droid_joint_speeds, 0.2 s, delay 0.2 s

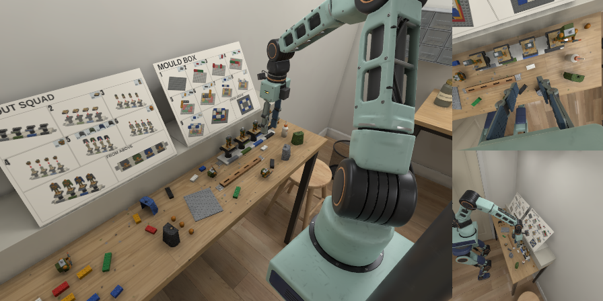R joints 54 33 32 98 -21 54 -19, 471 -253 137, 1 0 -100, 10 -100 0, 50. Torso joints 385. Base. Camera -35 394 635, 60 -51 -61, -64 -77 1

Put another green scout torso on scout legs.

[-0.05, -0.30, 0.00, 0.77, 0.05, -0.46, 0.25, 0.64, 0.000, 0.000, 0.000, 0.00]
